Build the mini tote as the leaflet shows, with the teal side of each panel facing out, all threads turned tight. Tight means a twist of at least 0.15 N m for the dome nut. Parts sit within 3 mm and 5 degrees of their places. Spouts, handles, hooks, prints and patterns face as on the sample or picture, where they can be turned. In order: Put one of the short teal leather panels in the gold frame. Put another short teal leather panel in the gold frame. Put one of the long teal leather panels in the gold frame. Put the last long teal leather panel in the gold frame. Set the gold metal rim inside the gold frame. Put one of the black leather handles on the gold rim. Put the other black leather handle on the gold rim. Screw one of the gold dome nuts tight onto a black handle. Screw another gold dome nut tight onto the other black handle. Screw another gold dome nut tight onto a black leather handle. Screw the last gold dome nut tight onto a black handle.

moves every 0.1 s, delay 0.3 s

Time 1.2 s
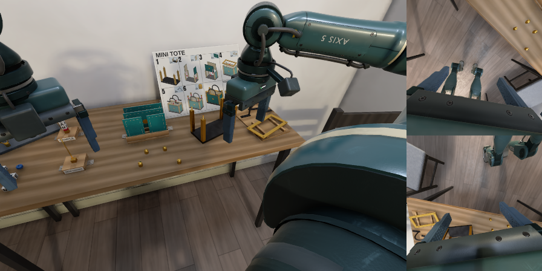C538 R525569344501600500425501433110e597524324 L440560308499600500575501567110e400507244 E458540

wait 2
R500500500500502500500
R500501501500504501500e501504500
R500502501499507501500e501507501
R500502502499509501500e502505500
R500503503498512502500e502508500
R500503503498514502500e503510500
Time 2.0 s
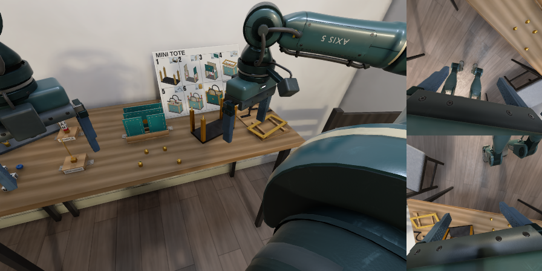C538 R525569344500600500423500436110e597525324 L440560308499600500575501567110e400507244 E458540

R499504503498516502500e500511502
R498505502498517502500e500512502
R496505502497519502500e499512503
R495505503497520501500e497512506
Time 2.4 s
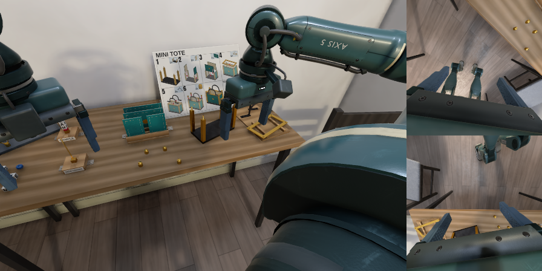C538 R525571345497600498413496450110e597528324 L440560308499600500575501567110e400507244 E458540

R494505503497520501500e497512507
R492505503497520501500e495511507
R491505503496521500500
R490504503496521499500
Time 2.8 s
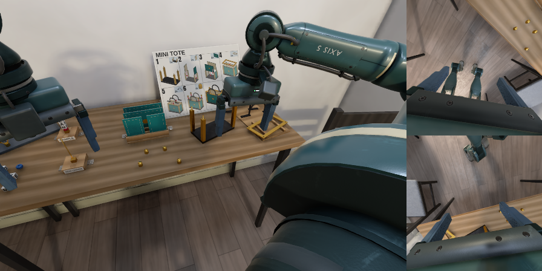C538 R524573346494600495403493477110e597533325 L440560308499600500575501567110e400507244 E458540

R489503504498521499500
R489502504499520498500e490503509 Le501500500
R489501504499520498500e490500509
R488499505499522497500e488498511
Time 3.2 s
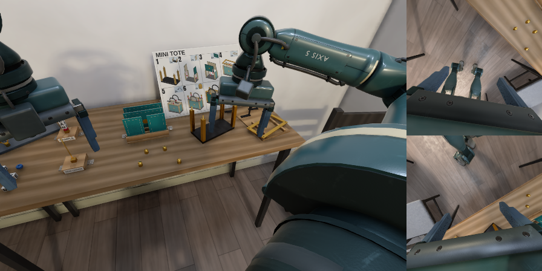C538 R520575348491599492401492508110e594538329 L440560308499600500575501567110e400507244 E458540

R490499505500520497500e488497510 Le500498500
R492499504500517497500e490495508 Le501499500
R493497505501516497500e490495506
R494496505502515496500e490494506
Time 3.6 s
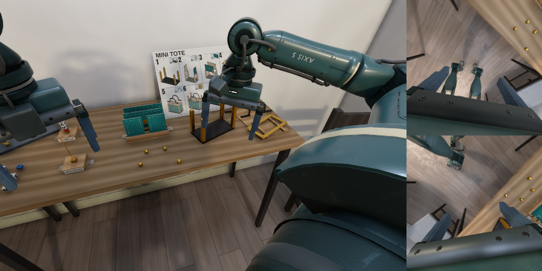C538 R515575350492599493408495538110e589539333 L440560308499600500575501567110e400507244 E458540

R495497504502514496500e491493505
R496497505502512497500e494494504
R498497505502511498500e496494502
R499497504502509498500e496494502
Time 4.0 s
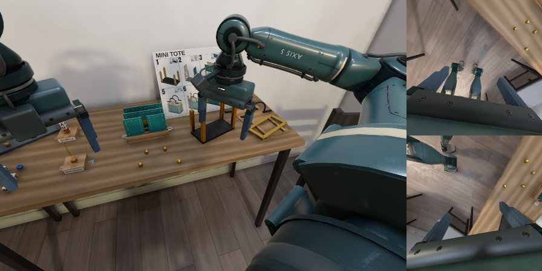C538 R512575352496600496420499559110e585537336 L440560308499600500575501567110e400507244 E458540

R499497502502506499500e497494501
R499498501501504499500
hold
hold
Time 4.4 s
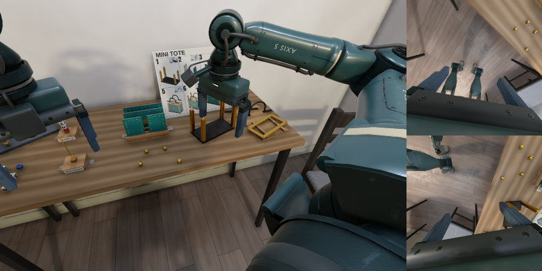C538 R511573353499600499431500572110e583534338 L440560308499600500575501567110e400507244 E458540

hold
B502498498
B506494495
B511489491
R500501502 B516484487
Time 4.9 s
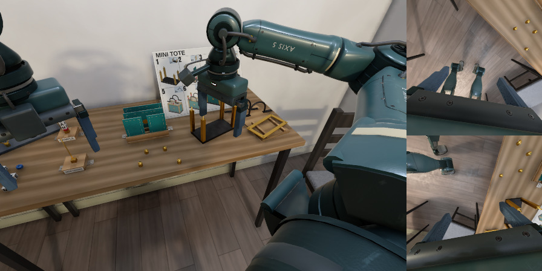C538 R511573354500600500433500574110e582533338 L440560308499600500575501567110e400507244 E458540

B520479483
B524475479
B528471476
B531468473
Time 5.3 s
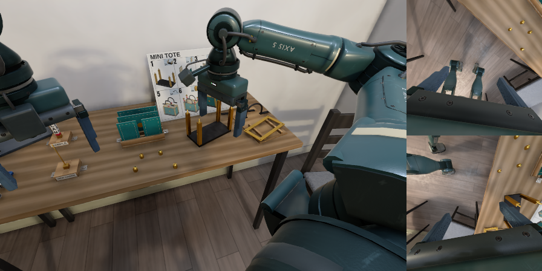C539 R516571353500600500433500575110e587531338 L445558308499600500575501566110e405505244 E458540

B533465471
B535464470
B536462469
B536462469
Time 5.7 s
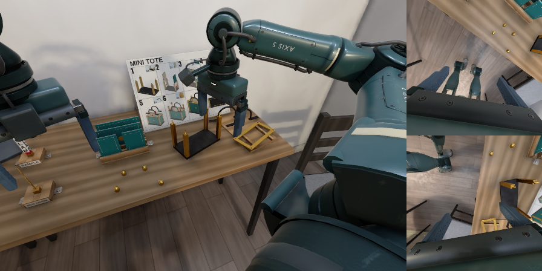C539 R515574351500600500434500575110e586535335 L443562307499600500575501566110e403509243 E458540

B535462469
B534464470
B533466472
B532467473
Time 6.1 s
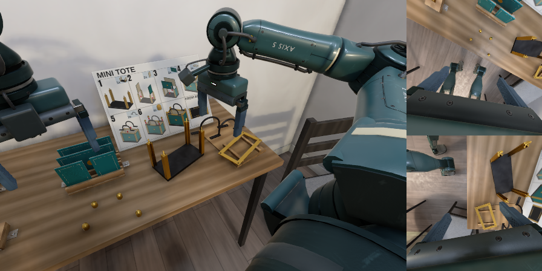C539 R513574353500600500434500575110e584534337 L442561308499600500575501566110e402508244 E458540

B528471476
B524474479
B521478482
B517483486
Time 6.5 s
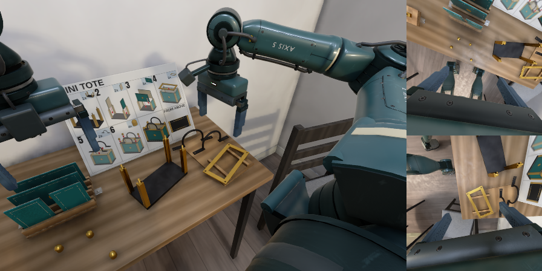C539 R508574355500600499433500574110e580534340 L438562310499600499575501567110e398508246 E458540

B512489490
B507493494
hold
hold
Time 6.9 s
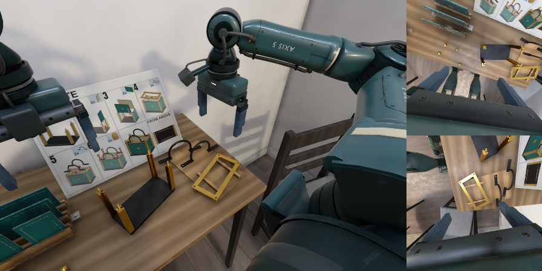C540 R510575351500600499433500574110e581535336 L439562305499600499574501567110e399509241 E458540

hold
hold
hold
hold
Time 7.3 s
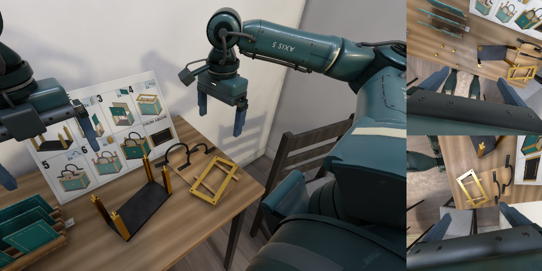C540 R513575351500600499433500574110e584535336 L442562306499600499574501567110e402509242 E458540

E512501
E538505
E571509
E597512
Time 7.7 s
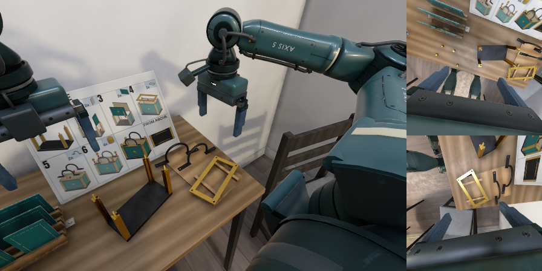C540 R510577350500600500433500574110e582537335 L440564304499600500574501567110e401511239 E458540

E605512
E593511
E563507
hold
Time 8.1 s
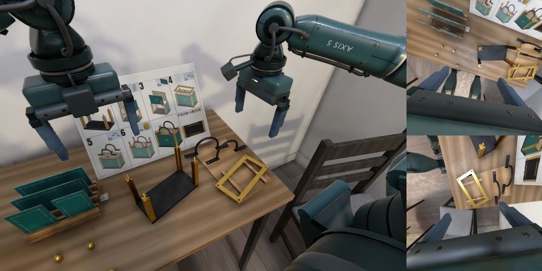C541 R533574347500600500448500585110e601534319 L456561315499600500585501552110e405508259 E472541

hold
hold
hold
hold
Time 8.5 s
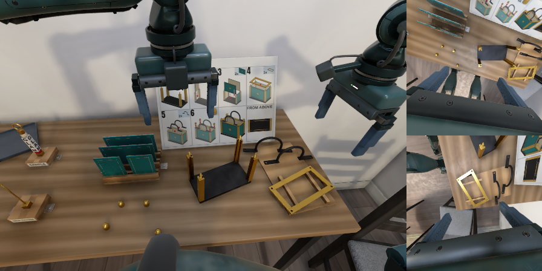C543 R574574328500600500482500598110e627534278 L490561326499600500598501518110e423508292 E490543

hold
L491505502500493500460
L481511505500485500460
L470517508500478500460
L463521509500472500460
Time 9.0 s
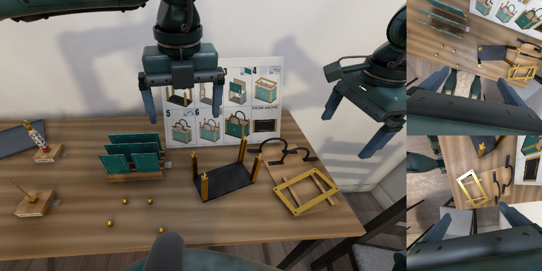C543 R577574326500600500484500599110e628534274 L492561326499600500599501516110e424508294 E491543

L458524510500468500460
L457524511500467500460
L456524511500466500460e473507488
L456525511500466500464e476506488
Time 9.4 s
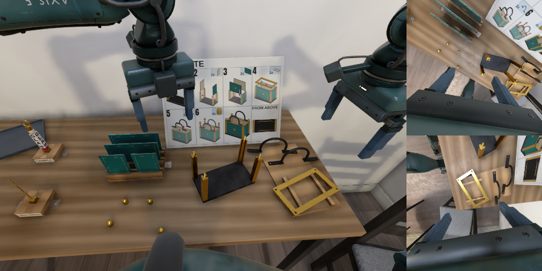C543 R577574326500600500484500599110e628534274 L481568329499600500589501546079e415511292 E491543

L456525511500466500500
L457524511500467500500
L458524510500468501500
L461524509500470501500
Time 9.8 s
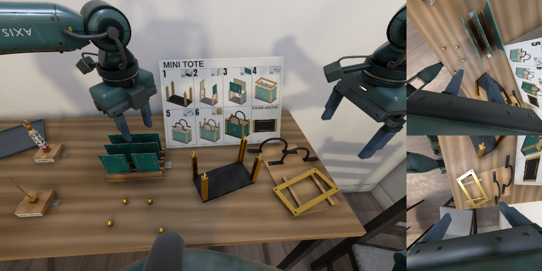C543 R577574326500600500484500599110e628534274 L462579334499600500556500583043e403515287 E491543

L470524507500477500500
L481523505500485500500
L490522503500492500500
L496518502
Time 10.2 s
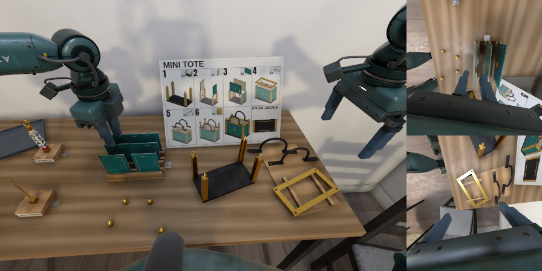C543 R577574326500600500484500599110e628534274 L443590338499600499510501599025e395520283 E491543

L499511500
hold
hold
hold
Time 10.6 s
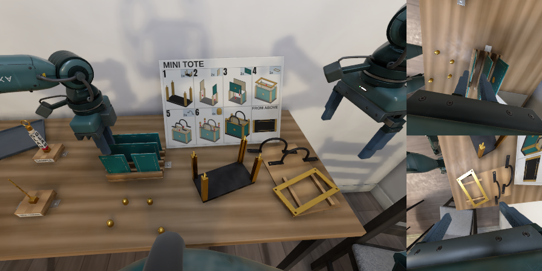C543 R577574326500600500484500599110e628534274 L438599340500600499495501600025e393525282 E491543

L500509500e502500502
L500519500500499500500
L500524500
L499525500
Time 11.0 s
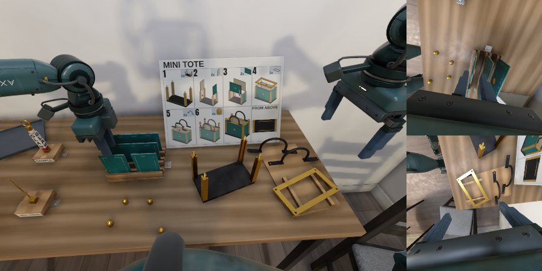C543 R577574326500600500484500599110e628534274 L438600340500600500496500600025e393525282 E491543

L500523500501500501500
L500520500
L500511500500500500500
hold
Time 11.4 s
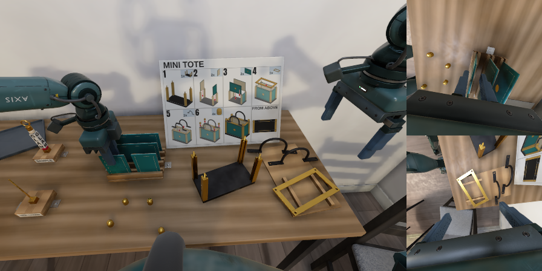C543 R577574326500600500484500599110e628535274 L437611340499600499495501600025e394529284 E491543

L500500500
L500500500500500500474
hold
hold
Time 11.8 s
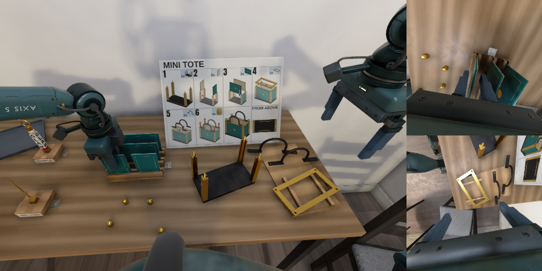C543 R577574326500600500484500599110e628535274 L438615340499600500495500600025e395531285 E491543

hold
hold
hold
hold
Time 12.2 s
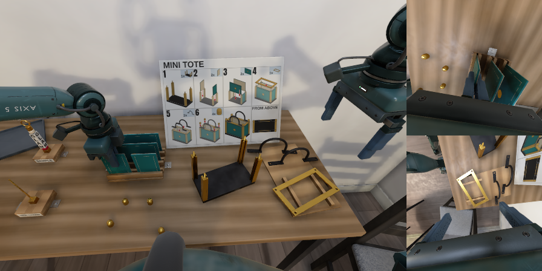C543 R577574326500600500484500599110e628535274 L438615340499600500495500600003e395531285 E491543

hold
L500488500
L500475500
L500461500
L500453500
L500447500e499475491
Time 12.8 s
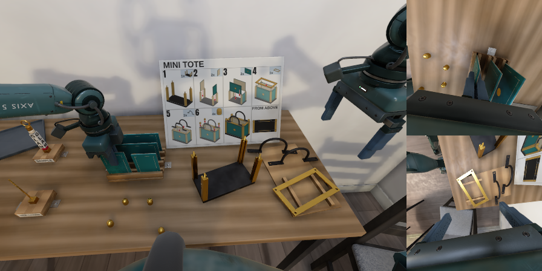C543 R577574326500600500484500599110e628534274 L438611340499600500495500600003e394530285 E491543

L502448499500501500500e501475492
L512453498500507500500e506479497
L523460496500514500500e511482502
L537477493500521500500
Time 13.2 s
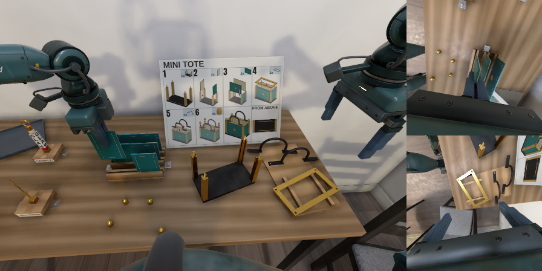C543 R577574326500600500484500599110e628534274 L438591340499600500495500600003e393521281 E491543

L549491491500527500500
L554498491499531500500
L553499491500531500500
L553499490500531500500
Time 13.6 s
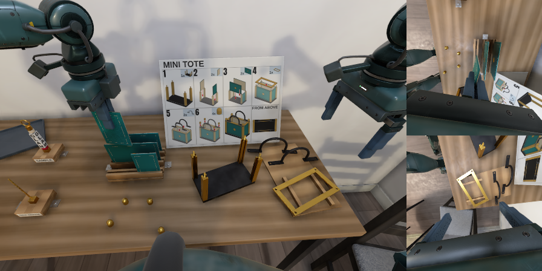C543 R577574326500600500484500599110e628534275 L450576337499600500519500598003e397514282 E491543

L553499490500531500500e534498517
L554499491500530500500e537498516
L553499491500530500500e537500514
L546503492500527500500
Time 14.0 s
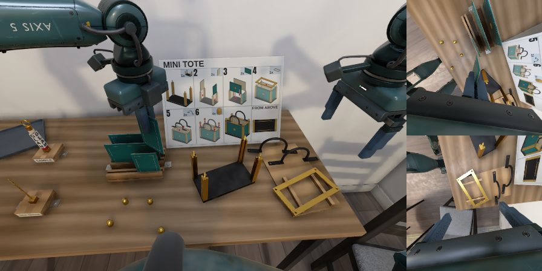C543 R577574326500600500484500599110e628534275 L473576333498600500562501579003e410513290 E491543

L536507494500521499500
L522513496500513499500
L510516498500505500500
L502511500500501500500
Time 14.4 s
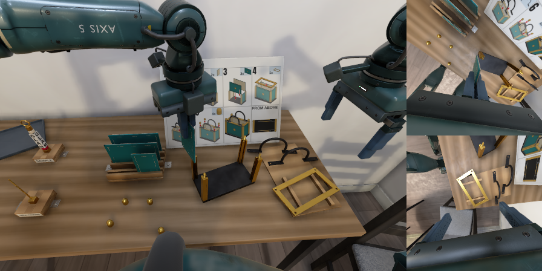C543 R576574326500600500484500599110e628534274 L494577329498600500589502546003e426514297 E491543

L500504500
hold
hold
L500505500
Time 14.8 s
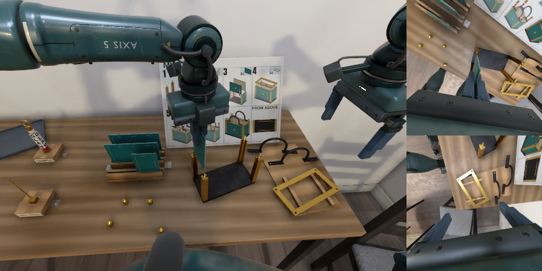C543 R577574326500600500484500599110e628534274 L499582329499600500592501539003e431517299 E491543

L500510500
L500513500
L499512500
L499510500
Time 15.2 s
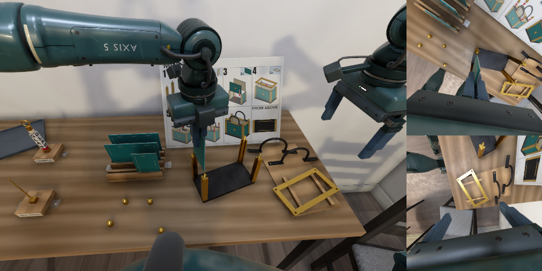C543 R577574326500600500484500599110e628534274 L499583329499600500592501539003e430518299 E491543

L500508500
L500505500
hold
hold
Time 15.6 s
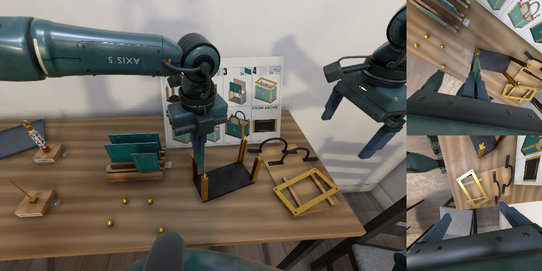C543 R577574326500600500484500599110e628534274 L498588329499600501592501539003e430520300 E491543

hold
L500509500
L500520500
L500528500
L500531500
